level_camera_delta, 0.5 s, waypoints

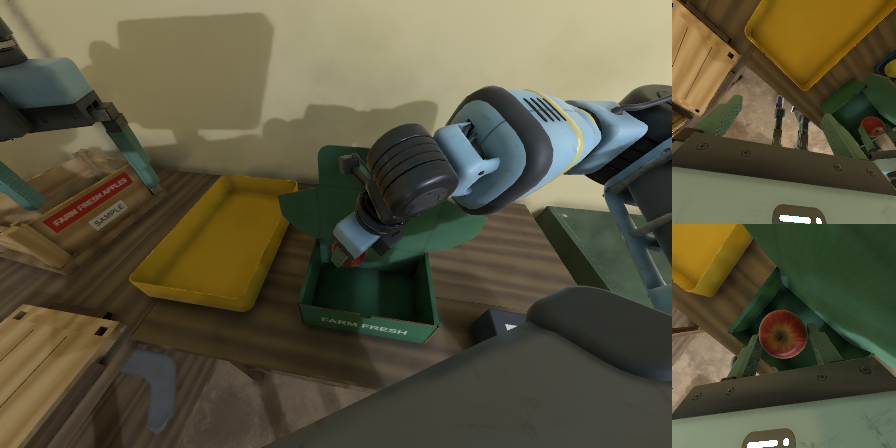R 30 322 252, -22 94 27, 72 -3 69, 62. L -294 162 220, 0 100 0, 94 0 35, 110. Base. Head -20 46. Camera 504, 0 72 70, 100 0 0

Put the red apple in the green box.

R477608503500500500496 L500500500 B500500500
